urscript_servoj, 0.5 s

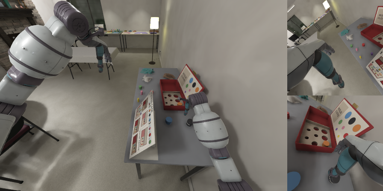R joints 26 23 -8 110 3 -91 36, 670 -332 127, 1 -1 -100, 89 -45 1, 78, tips 21 8 154, 30 107 155, 6 107 155. L joints 77 49 -38 111 56 -101 42, 687 266 496, 0 0 -100, -100 0 0, 119, tips 21 13 152, 30 -130 154, 6 -130 154. Torso joints 554. Base. Head 3 41. Camera 132 4 742, 75 3 -66, 5 -100 0
servoj([0.4526, 0.4019, -0.1314, 1.9191, 0.0591, -1.5887, 0.6314]) # right
rq_move(87) # right
set_thumb([0.021, 0.008, 0.154]) # right
set_index([0.030, 0.107, 0.155]) # right
set_middle([0.006, 0.107, 0.155]) # right
servoj([1.3377, 0.8493, -0.6695, 1.9406, 0.9838, -1.7582, 0.7292]) # left
rq_move(0) # left
set_thumb([0.021, 0.013, 0.152]) # left
set_index([0.030, -0.130, 0.154]) # left
set_middle([0.006, -0.130, 0.154]) # left
set_torso([0.554])
set_base([0.000, 0.000, 0.0000])
set_head([0.0455, 0.7242])

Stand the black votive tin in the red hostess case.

servoj([0.2912, 0.4721, -0.0472, 2.0112, 0.1590, -1.5166, 0.5744]) # right
set_index([0.029, 0.107, 0.155]) # right
servoj([1.3376, 0.8487, -0.6710, 1.9384, 0.9823, -1.7576, 0.7276]) # left
set_base([0.000, 0.000, 0.0001])
